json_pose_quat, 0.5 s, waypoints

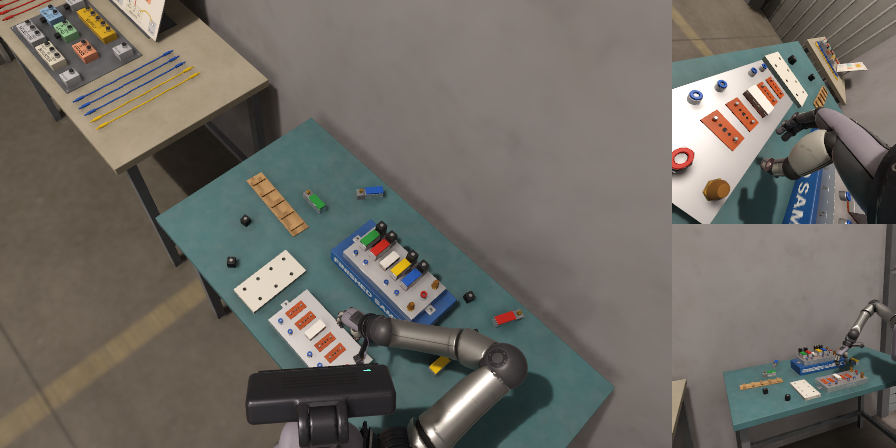R 403 -27 941, 1 -1 -100, 62 79 0, 37, tips 13 14 105, 20 64 105, 6 64 106, -8 34 55. Base. Camera -93 -13 2323, 51 4 -86, 15 -99 4
{"arm": {"position": [0.403, -0.027, 0.941], "rotation": [0.009, 0.328, 0.945, -0.004], "gripper": 0.037, "thumb": [0.013, 0.014, 0.105], "index": [0.020, 0.064, 0.105], "middle": [0.006, 0.064, 0.106], "ring": [-0.008, 0.034, 0.055]}, "base": [0.000, 0.000, 0.000]}

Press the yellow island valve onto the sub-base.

{"arm": {"position": [0.387, -0.194, 0.942], "rotation": [0.004, 0.339, 0.941, -0.001], "ring": [-0.008, 0.033, 0.056]}}
